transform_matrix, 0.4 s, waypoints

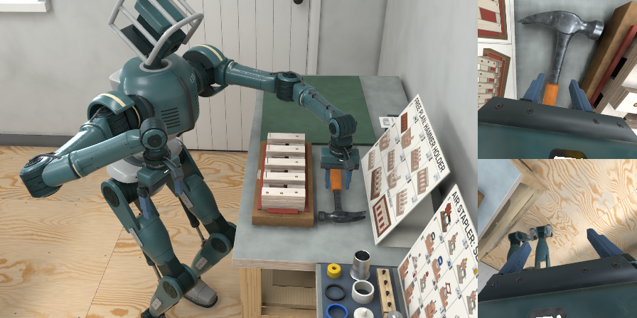R 344 -338 1042, 0 0 -100, 0 -100 0, 110. L 621 123 923, 0 1 -100, -87 -49 0, 49. Base. Camera 1142 -1074 1899, -49 66 -56, 81 58 -3
right matrix: 1.000 0.000 0.000 0.344 0.000 -1.000 0.000 -0.338 0.000 0.000 -1.000 1.042; gripper: 0.110
left matrix: 0.489 -0.872 -0.002 0.621 -0.872 -0.489 0.007 0.123 -0.007 -0.002 -1.000 0.923; gripper: 0.049
base: 0.000 0.000 0.000

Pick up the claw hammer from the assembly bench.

right matrix: 1.000 0.000 0.000 0.343 0.000 -1.000 0.000 -0.338 0.000 0.000 -1.000 1.042
left matrix: 0.489 -0.872 -0.002 0.621 -0.872 -0.489 0.006 0.123 -0.007 -0.001 -1.000 0.917
